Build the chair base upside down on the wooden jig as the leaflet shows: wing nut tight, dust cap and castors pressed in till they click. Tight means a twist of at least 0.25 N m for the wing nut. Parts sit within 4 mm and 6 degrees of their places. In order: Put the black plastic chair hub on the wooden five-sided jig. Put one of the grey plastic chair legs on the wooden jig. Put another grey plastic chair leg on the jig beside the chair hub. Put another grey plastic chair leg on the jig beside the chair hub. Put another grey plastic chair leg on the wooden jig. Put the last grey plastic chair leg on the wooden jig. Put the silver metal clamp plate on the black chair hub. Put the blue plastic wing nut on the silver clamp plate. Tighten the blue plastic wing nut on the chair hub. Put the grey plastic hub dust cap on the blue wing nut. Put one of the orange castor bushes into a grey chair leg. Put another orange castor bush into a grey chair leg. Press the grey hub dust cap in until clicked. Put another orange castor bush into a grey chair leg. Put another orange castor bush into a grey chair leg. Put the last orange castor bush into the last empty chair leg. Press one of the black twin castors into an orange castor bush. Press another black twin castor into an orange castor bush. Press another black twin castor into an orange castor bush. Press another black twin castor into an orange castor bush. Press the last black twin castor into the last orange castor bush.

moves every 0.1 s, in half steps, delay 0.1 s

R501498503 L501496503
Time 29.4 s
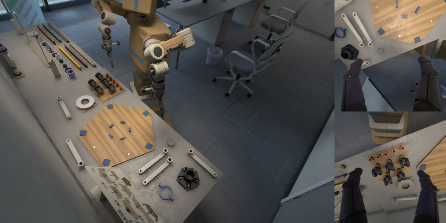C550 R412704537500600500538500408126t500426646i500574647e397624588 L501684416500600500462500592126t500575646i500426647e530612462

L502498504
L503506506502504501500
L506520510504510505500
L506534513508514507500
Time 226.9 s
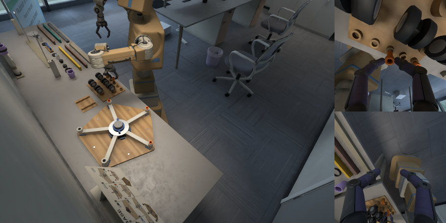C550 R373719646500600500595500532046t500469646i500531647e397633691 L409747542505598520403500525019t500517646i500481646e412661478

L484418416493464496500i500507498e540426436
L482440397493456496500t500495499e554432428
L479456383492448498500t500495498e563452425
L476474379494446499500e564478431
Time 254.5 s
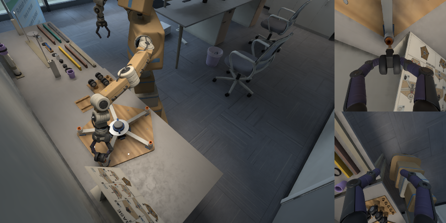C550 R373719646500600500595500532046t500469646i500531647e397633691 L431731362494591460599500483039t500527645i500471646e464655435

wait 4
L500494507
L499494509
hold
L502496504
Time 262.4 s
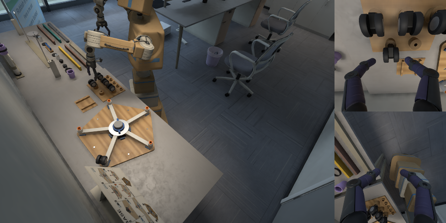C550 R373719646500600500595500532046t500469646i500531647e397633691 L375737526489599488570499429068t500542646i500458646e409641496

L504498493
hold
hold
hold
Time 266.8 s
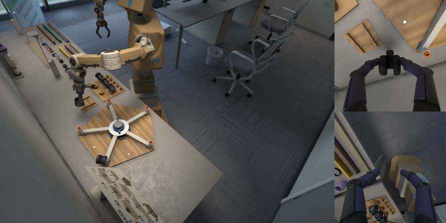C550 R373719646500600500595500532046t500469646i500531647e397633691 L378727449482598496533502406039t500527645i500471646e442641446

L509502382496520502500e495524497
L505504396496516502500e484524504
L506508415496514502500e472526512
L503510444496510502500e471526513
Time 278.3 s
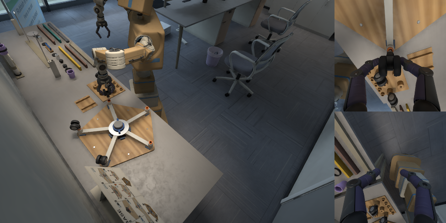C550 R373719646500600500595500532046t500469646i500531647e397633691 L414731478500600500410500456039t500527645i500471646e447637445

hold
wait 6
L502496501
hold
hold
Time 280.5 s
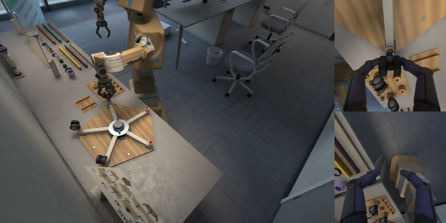C550 R373719646500600500595500532046t500469646i500531647e397633691 L413739479501600501410501457039t500527645i500471646e444642445

L502518501e498518496
L502520501
L502520501
L503516502
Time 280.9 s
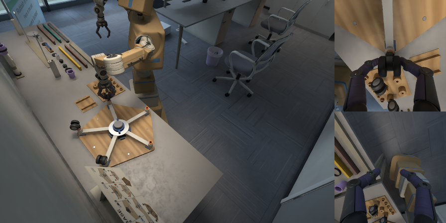C550 R373719646500600500595500532046t500469646i500531647e397633691 L413741479501600500410501457039t500526644i500470646e444645444

L503506502
L502494501
L502492501
L501490503
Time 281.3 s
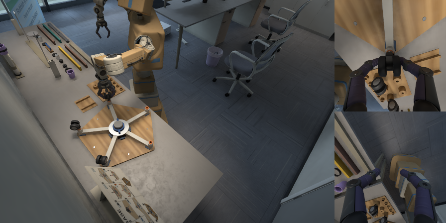C550 R373719646500600500595500532046t500469646i500531647e397633690 L413740479501600501410502457039t500527645i500470646e444645444

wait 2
L501492503
hold
L501494503t500472489i500542482
L501496503t500490497i500516496
L501498503t500501500i500499500
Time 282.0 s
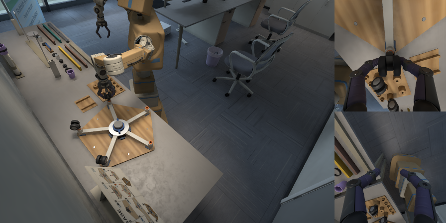C550 R373719646500600500595500532046t500469646i500531647e397633691 L413740479501600501410501457040t500527645i500471646e445644444

L501498503t500503500i500497500
Lt500504500i500496500
Lt500514500i500488500
hold
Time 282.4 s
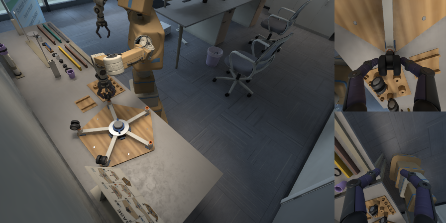C550 R373719646500600500595500532046t500469646i500531647e397633691 L413740479501600501410501457048t500531645i500467646e444644444

Lt500509501i500493500
L502490501
L501470503500498500500
L495450516500486500500
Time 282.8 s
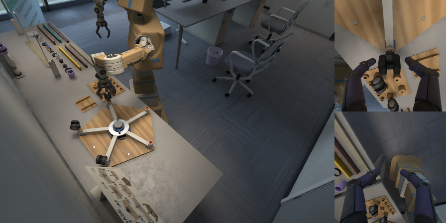C550 R373719646500600500595500532046t500469646i500531647e397633691 L413739479501600501410501457068t500543646i500458646e444644444

L483440548501462498500
L468444578499438497500
L454456601499420497500e420464573
L450474612501410498500e417480581
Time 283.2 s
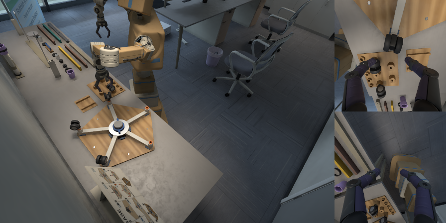C550 R373719646500600500595500532046t500469646i500531647e397633691 L407727491501600500430501428068t500542646i500458646e439637450

L451488615502408497500e420496588
L452494616502406497500e425506595
L453500614499406497500e435508599
L452506613499406497500e444508606
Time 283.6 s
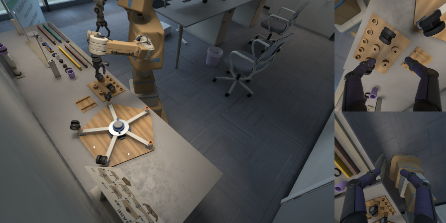C550 R373719646500600500595500532046t500469646i500531647e397633691 L398724514503600502484502401068t500542646i500458646e421634470

L451514610501410498500e454516605
L456524602500416500500
L464536585500428500500
L474542559500448500500
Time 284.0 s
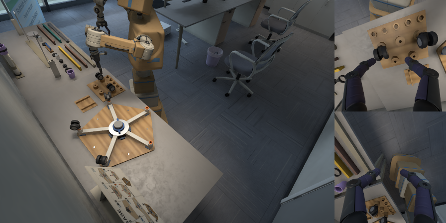C550 R373719646500600500595500532046t500469646i500531647e397633691 L386729541505600503555500417068t500542646i500458646e411638493

L485540529499472502500
L494532510501486503500
L500514500
L502502497
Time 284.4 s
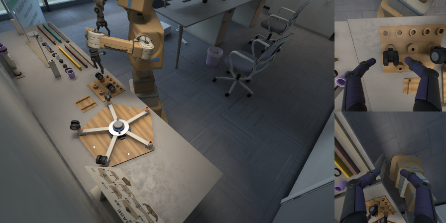C550 R373719646500600500595500532046t500469646i500531647e397633690 L383737548504600503571499429068t500542646i500458646e407646503

hold
hold
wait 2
L502498497
L503498495
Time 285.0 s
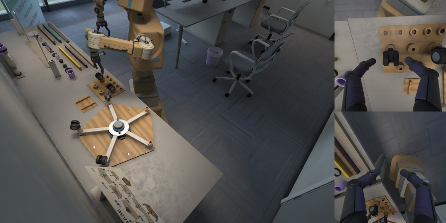C550 R373719646500600500595500532046t500469646i500531647e397633691 L383737547504600504570500429068t500542646i500458646e407647503

hold
hold
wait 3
L503510499t500495500i500505500
L503524499501502498500
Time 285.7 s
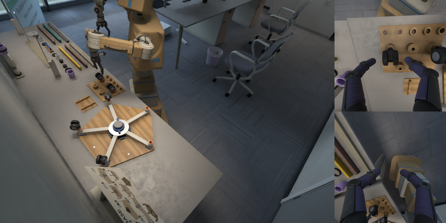C550 R373719646500600500595500532046t500469646i500531647e397633691 L383737547504600504570500429068t500542646i500458646e407647502

L502534497t500495500i500505500
L502542497t500495500i500505500
L503538499t500495500i500505500
L503530499t500495500i500505500
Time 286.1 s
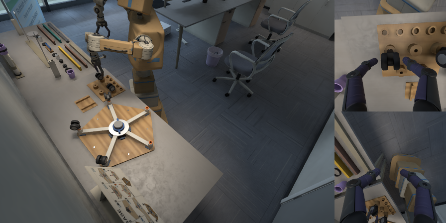C550 R373719646500600500595500532046t500469646i500531647e397633691 L383745547505600504570499428057t500537646i500463646e407652503

L504514498t500495500i500505500
Lt500495500i500505500
L503498499t500495500i500505500
Lt500499500i500501500
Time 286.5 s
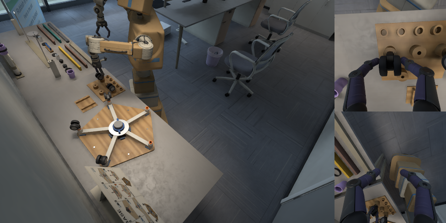C550 R373719646500600500595500532046t500469646i500531647e397633691 L383749547505600504570499428046t500531646i500468647e406655504

Lt500486496i500520495
Lt500472489i500539483
L503494499t500462482i500551471
L503474499
L502450497t500463482i500551471e504462498
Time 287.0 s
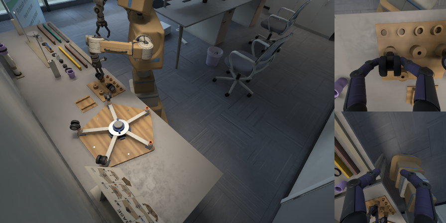C550 R373719646500600500595500532046t500469646i500531647e397633691 L383748547505600504570499428040t500528645i500471646e406655504

L500426493500496500500
L496406486500490500500t500464483
L484396465498470499500e518426478
L470404441496450500500e522426478
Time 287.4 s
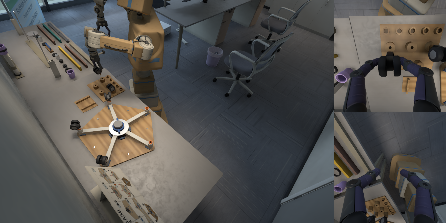C550 R373719646500600500595500532046t500469646i500531647e397633691 L381731545504600504574500433040t500527645i500471646e408645501

L456426418496430500500e520448474
L449456405496418500500e512480472
L453482410496424500500e503506476
L463500425497438501500e497516485
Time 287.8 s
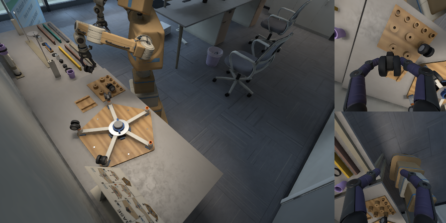C550 R373719646500600500595500532046t500469646i500531647e397633691 L371718527502600503598498481039t500527645i500471646e412633494

L475514448497456501500
L487518471496474502500
L497512489
L503502495499498502500
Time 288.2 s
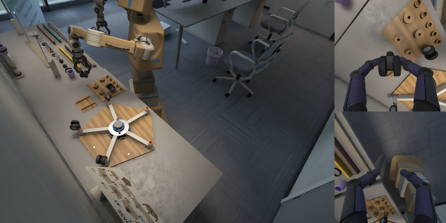C550 R373719646500600500595500532046t500469646i500531647e397633691 L366721517501600502600498510039t500527645i500471646e411637491

L504498498
hold
hold
B499505506
B496514517
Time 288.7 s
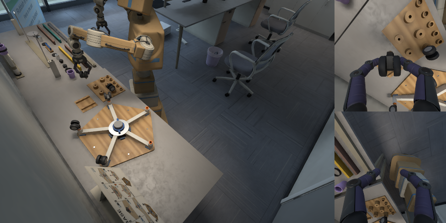C550 R373719646500600500595500532046t500469646i500531647e397633691 L365722517501600501600499510039t500527645i500471646e411637491

B493524528
B490535540
B488543549
B485550558
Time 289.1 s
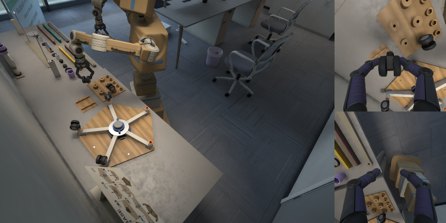C550 R373719633500600500592500538046t500469646i500531647e393632675 L373722504501600501599499516039t500527645i500471646e424637477

B483556566
B481559571
B480563575
B480563575
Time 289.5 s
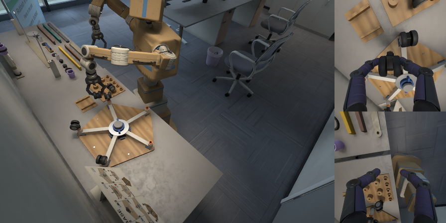C550 R378719589501600500582500557046t500469646i500531647e389633638 L406722463501600502593499537039t500527645i500471646e458637449

B480562573
B480561572
B483555565
B485550559
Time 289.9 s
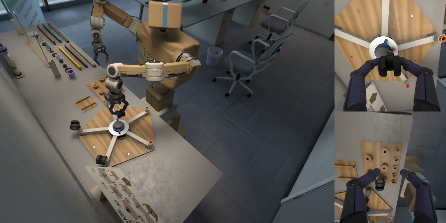C550 R394719544500600500567500574046t500469646i500531647e394633595 L450722427500600502582499557039t500527645i500471646e503637427

B487544552
B489536542
B492526530
B496515518
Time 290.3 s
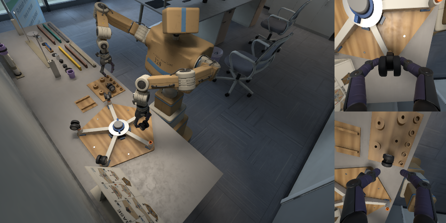C550 R412719515500600500555500584046t500469646i500531647e402633566 L485722409499600502572499569039t500527645i500471646e537637417

B499506507
hold
hold
hold
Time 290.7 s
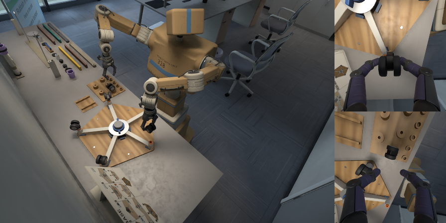C550 R415719510500600500552500586046t500469646i500531647e405633560 L492722406500600502570499571039t500527645i500471646e544637416

hold
hold
hold
L504498498500498500500
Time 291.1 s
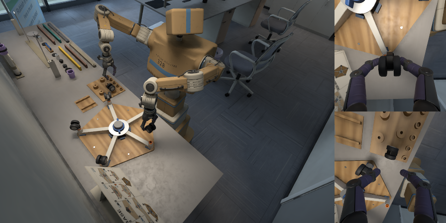C550 R415719510500600500552500585046t500469646i500531647e405633560 L492722406500600502570499571039t500527645i500471646e544637416

L510498483500486500500
L516502465498474499500
L519518453497464501500
L520532451497462501500
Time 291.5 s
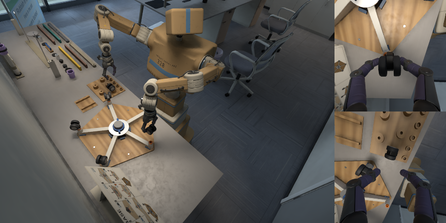C550 R415719510500600500552500585046t500469646i500531647e405633560 L493722402500600501562499578039t500527645i500471646e544638415

L516534465497474501500
L508530486498488499500
L504516498
L503502502
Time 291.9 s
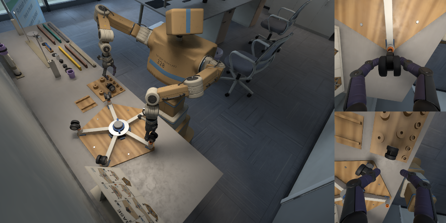C550 R415719510500600500552500585046t500469646i500531647e405633560 L495730395500600500546500589039t500527645i500471646e544645413

L505498503499500502500
hold
hold
hold
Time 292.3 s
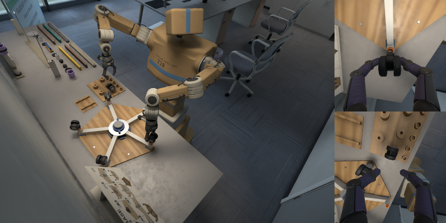C550 R415719510500600500552500585046t500469646i500531647e405633560 L495730395500600500545500589039t500527645i500471646e545645412

hold
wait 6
L509502505497500501500
L511506504
L508510502497500501500
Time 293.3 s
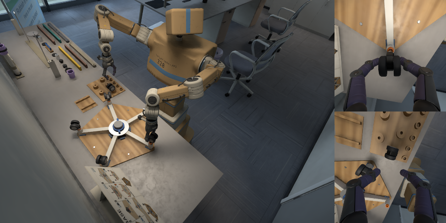C550 R415719510500600500552500585046t500469646i500531647e405633560 L496731395500600499545501589039t500527645i500471646e545645412

L505514503
L503520502
L503526502
L503526502
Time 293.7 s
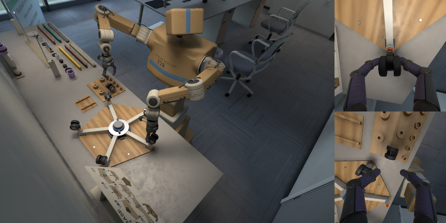C550 R415719510500600500552500585046t500469646i500531647e405633560 L496735395500600498545502589039t500527645i500471646e546647411

L503520502
L503518502
L504516500
L504518500
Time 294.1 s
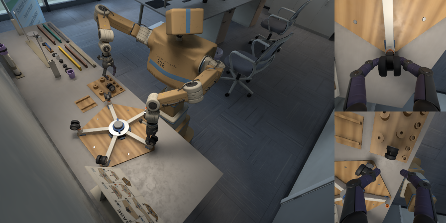C550 R415719510500600500552500585046t500469646i500531647e405633560 L496740395500600498545502589039t500527645i500471646e545651411

L504522500
L504522500
L504518500
L504506500
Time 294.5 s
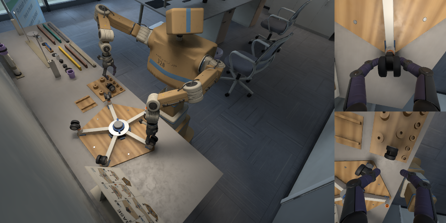C550 R415719510500600500552500585046t500469646i500531647e405633559 L496740395499600498545503589039t500527645i500471646e545651411

L504496500
L504492500
L503490502
hold
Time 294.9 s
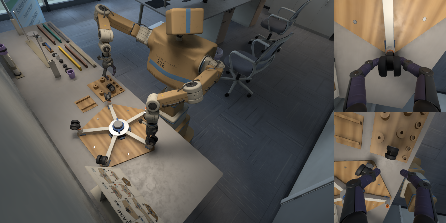C550 R415719510500600500552500585046t500469646i500531647e405633560 L496740395500600498546502589039t500527645i500471646e545651411

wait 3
L504496500t500480494i500529490
L504498500t500499500i500501500
Lt500502500i500498500
Lt500504500i500496500
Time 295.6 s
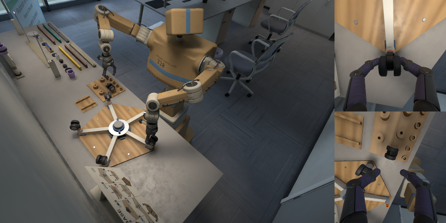C550 R415719510500600500552500585046t500469646i500531647e405633560 L496740395499600498545502589041t500528645i500470646e545651411

Lt500510500i500491500
Lt500514500i500487500
Lt500510500i500491500
R503496502500504500500t500492500i500508500 L503494502i500496500
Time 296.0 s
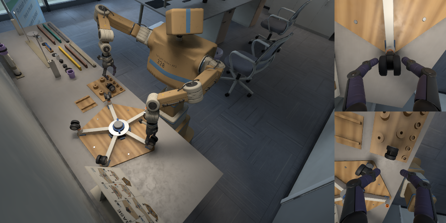C550 R415719510500600500552500585046t500469646i500531647e405633560 L496740395500600498545502589059t500538646i500462647e545651411

R502496504500516500500t500486500i500514500 L505476503e497482505
R502498504500530500500 L512452503500504500500
R500498507502550501500 L529430506500512500500
R499498509503566499500 L552420510502522501500
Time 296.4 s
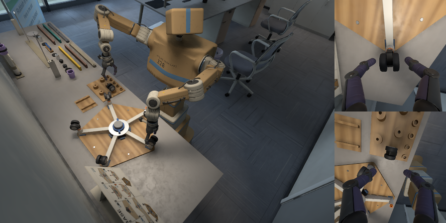C550 R415719511501600500562500579068t500457646i500542647e405633560 L497734395499600498547502588068t500542646i500458647e547646411

R499500509503576499500 L581426513503538499500e578436481
R499502509503580499500 L603444514501548498500e594434486
R498504511502580501500 L616460520502552497500
R498508511502582501500e498506503 L622472521502556497500
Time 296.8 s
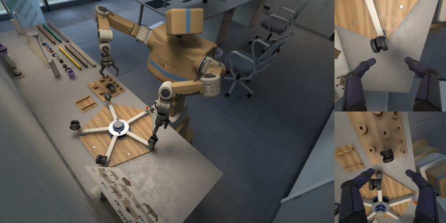C550 R414720512502600502594498534073t500455646i500545647e404635562 L512720397499600497568503574068t500542646i500458647e564633407

R498512511503582499500e498508499 L623484519504558498500
R498518511504582500500e497510498 L623490519504558498500
R498526511503580502500 L621496520502556497500
R498532508503574502500 L614502519502552497500
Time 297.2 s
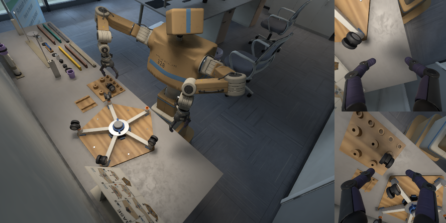C550 R413723515503600503596498472073t500455646i500545647e404637563 L538715401499600499592502539068t500542646i500458647e591629405

R498542508502560501500 L597506517502544497500
R499548506502546501500 L575510514502536497500
R500544504502526501500 L552514510501526498500
R500530504500510500500 L531516507501514498500
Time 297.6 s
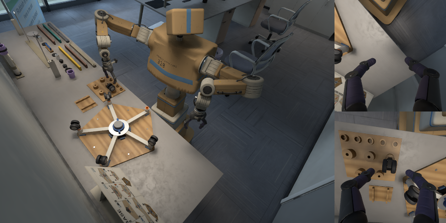C550 R413731516504600503575499434073t500455646i500545647e402642562 L558716405499600499600501508068t500542646i500458647e611633408

R502512504 L514508504501506498500
hold
hold
L502498501
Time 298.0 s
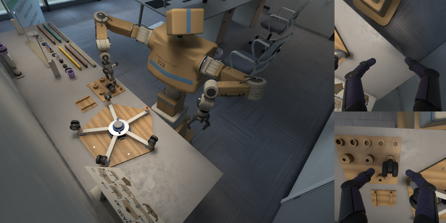C550 R413737517504600504570500428073t500455646i500545647e401645561 L563719405499600500600501498068t500542646i500458647e615636408

hold
R502498501
R503498499
R504498498
hold
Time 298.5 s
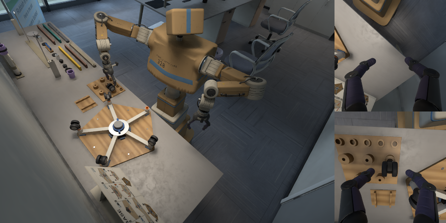C550 R413737516504600503570500428073t500455646i500545647e401645561 L563719405500600500600500499068t500542646i500458647e614635408

hold
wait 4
R498502503501500498500t500505500i500495500
R496508507
R499512506
